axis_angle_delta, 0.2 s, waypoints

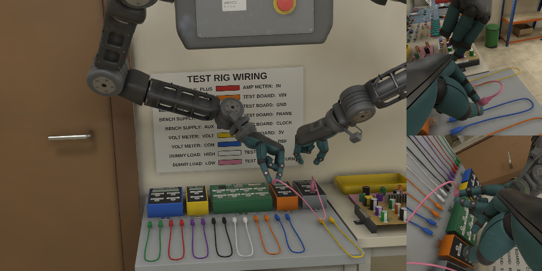R 172 -170 181, 51 -5 -86, 20 98 6, 13, tips 15 27 124, 15 67 126, 7 43 73, -10 40 66. L 164 -72 138, -50 0 -86, -1 100 0, 0, tips 15 -37 125, 16 -58 126, 7 -44 63, -10 -42 56. Base. Camera -1296 153 610, 97 -3 -23, -4 -100 -4

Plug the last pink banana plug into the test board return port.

right position: -3.9 1.3 0.7; rotation: -0.26 -0.91 0.33 9.0; thumb: 0.0 0.0 0.0; index: 0.0 0.0 0.0; middle: 0.0 0.0 0.0; ring: 0.0 0.0 -0.1
left position: 0.0 0.0 0.0; thumb: 0.1 -1.3 -0.4; index: 0.2 1.3 -0.4; middle: 0.0 0.0 0.0; ring: 0.0 0.0 0.0
base: 0.0 0.0 0.0
